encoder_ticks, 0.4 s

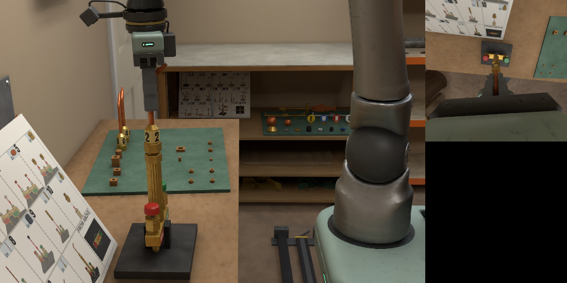R joints -65 5 -55 98 4 80 -1, 444 101 292, 0 0 -100, 20 -98 0, 8. Torso joints 477. Base. Camera 291 985 549, 5 -94 -35, -100 -5 -2
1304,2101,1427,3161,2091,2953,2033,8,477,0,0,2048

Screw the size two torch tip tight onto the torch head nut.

1315,2096,1444,3164,2086,2952,1410,0,477,0,0,2048
